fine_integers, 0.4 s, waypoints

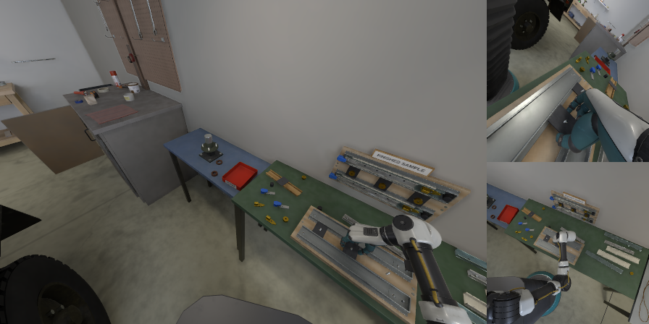R 425 -342 34, 0 0 -100, 31 95 0, 28, tips 15 17 124, 15 74 125, 6 45 63, -10 43 56, -22 42 51. Base. Camera 75 12 698, 75 16 -64, 20 -98 0
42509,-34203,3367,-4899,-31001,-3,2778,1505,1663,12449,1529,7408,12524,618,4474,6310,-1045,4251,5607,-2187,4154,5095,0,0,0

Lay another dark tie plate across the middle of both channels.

42510,-34210,3019,-4889,-31006,1,1240,1604,3076,12238,1620,6079,12310,620,4483,6312,-1066,4275,5573,-2146,4151,5095,-9,11,-7
